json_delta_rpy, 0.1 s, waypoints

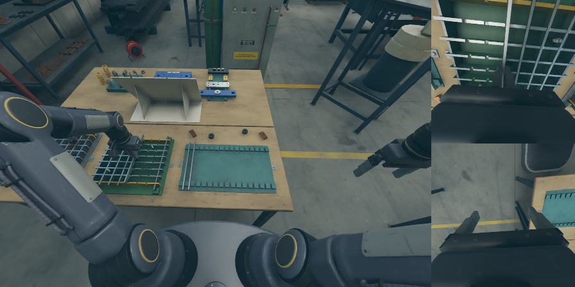R 294 -487 259, 0 0 -100, 0 100 0, 110. L 451 388 72, 0 0 -100, 0 100 0, 5. Base. Camera 46 3 723, 60 2 -80, 3 -100 0

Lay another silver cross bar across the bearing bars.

{"right": {"position": {"x": -0.1, "y": -0.9, "z": -0.3}}, "left": {"position": {"x": -0.1, "y": 2.0, "z": -4.0}, "rotation": {"roll": -0.1, "pitch": 0.0, "yaw": 0.3}, "grip": 0.00}, "base": {"forward": 0.5, "left": 0.3, "turn_left": 0.0}}
